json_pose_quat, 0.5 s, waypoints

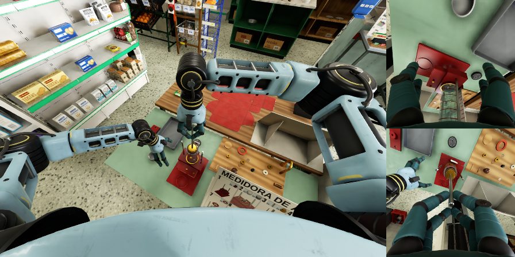R 367 0 409, -9 2 -100, -16 -99 0, 3, tips 18 -9 131, 19 11 131, -19 6 130, -19 -5 130. L 397 138 160, -2 -26 -97, 100 -6 0, 112, tips 19 66 131, 19 -66 131, -19 -66 131, -19 66 131. Base. Camera 125 -1 801, 55 -1 -84, -2 -100 0
{"right": {"position": [0.367, 0.000, 0.409], "rotation": [0.005, -0.996, 0.080, 0.043], "gripper": 0.003, "thumb": [0.018, -0.009, 0.131], "index": [0.019, 0.011, 0.131], "middle": [-0.019, 0.006, 0.130], "ring": [-0.019, -0.005, 0.130]}, "left": {"position": [0.397, 0.138, 0.160], "rotation": [0.087, 0.722, 0.680, -0.095], "gripper": 0.112, "thumb": [0.019, 0.066, 0.131], "index": [0.019, -0.066, 0.131], "middle": [-0.019, -0.066, 0.131], "ring": [-0.019, 0.066, 0.131]}, "base": [0.000, 0.000, 0.000]}

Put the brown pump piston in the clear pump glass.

{"right": {"position": [0.369, -0.001, 0.401], "gripper": 0.000, "thumb": [0.018, -0.001, 0.128], "index": [0.019, -0.001, 0.126], "middle": [-0.019, -0.002, 0.127], "ring": [-0.019, 0.002, 0.127]}, "left": {"rotation": [0.087, 0.722, 0.680, -0.094]}}
